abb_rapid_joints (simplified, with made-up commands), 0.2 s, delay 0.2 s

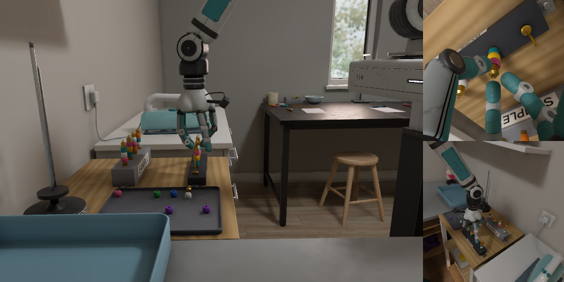R joints 21 41 104 0 35 -12, 552 -191 95, 0 0 -100, 99 -15 0, 18, tips 0 -17 146, 113 -36 129, 10 14 146, -10 14 147, -111 -36 131. Torso joints 748. Base. Camera 632 669 313, -14 -96 -24, -99 15 -2
MoveAbsJ [21.3,41.2,103.6,0.0,35.3,-12.5], v10, fine, tool0;
g_MoveTo 17.7;
Set_thumb [0.0,-16.9,146.1];
Set_index [112.9,-36.3,129.1];
Set_middle [9.6,13.7,146.5];
Set_ring [-10.3,13.5,146.5];
Set_little [-110.7,-36.0,131.2];
Set_torso [747.9];
Set_base [0.0,0.0,0.0];

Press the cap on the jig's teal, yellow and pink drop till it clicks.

MoveAbsJ [21.3,41.4,103.6,0.0,35.0,-12.5], v10, fine, tool0;
g_MoveTo 14.8;
Set_thumb [0.0,-15.0,146.2];
Set_index [113.0,-36.1,129.6];
Set_middle [8.5,11.7,146.5];
Set_ring [-8.3,11.6,146.5];
Set_little [-113.0,-36.7,128.9];
Set_base [-0.1,0.0,0.0];
